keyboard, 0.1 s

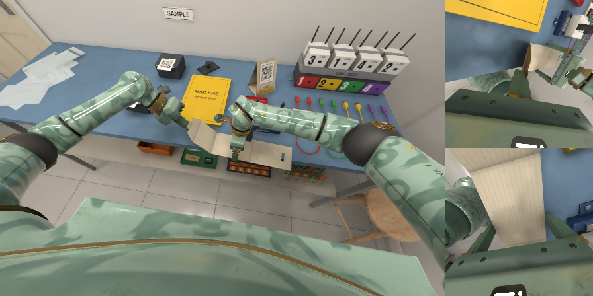R 62 554 319, 0 100 3, 24 -2 97, 103. L -124 485 361, 62 77 -15, 75 -64 -17, 0. Base. Camera 1364, 0 87 49, 100 0 0

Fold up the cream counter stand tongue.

R> x3 L> d9 r5 s2
